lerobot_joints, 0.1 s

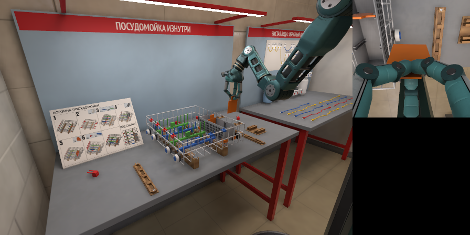R joints 39 25 107 40 -112 127, 447 -217 268, 1 -4 -100, -82 -58 1, 0, tips 0 -7 149, 6 3 150, -10 6 151. Torso joints 828. Base. Camera 135 744 505, 57 -75 -34, -81 -59 -4
{"j1.pos": 39.0, "j2.pos": 25.3, "j3.pos": 107.1, "j4.pos": 40.4, "j5.pos": -111.8, "j6.pos": 127.2, "grip.pos": 0, "thumb_x.pos": 0.0, "thumb_y.pos": -6.5, "thumb_z.pos": 149.3, "index_x.pos": 5.5, "index_y.pos": 3.2, "index_z.pos": 149.9, "middle_x.pos": -9.8, "middle_y.pos": 5.7, "middle_z.pos": 151.0, "t1.pos": 828.3, "forward.pos": 0.0, "left.pos": 0.0, "turn_left.pos": 0.0}

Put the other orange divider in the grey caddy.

{"j1.pos": 30.7, "j2.pos": 24.6, "j3.pos": 110.3, "j4.pos": 36.6, "j5.pos": -111.5, "j6.pos": 133.4, "grip.pos": 15, "thumb_x.pos": 0.0, "thumb_y.pos": 12.6, "thumb_z.pos": 136.4, "index_x.pos": -20.5, "index_y.pos": -12.2, "index_z.pos": 126.8, "middle_x.pos": 18.7, "middle_y.pos": -11.1, "middle_z.pos": 127.5, "t1.pos": 828.2, "forward.pos": 0.1, "left.pos": 0.0, "turn_left.pos": 0.0}
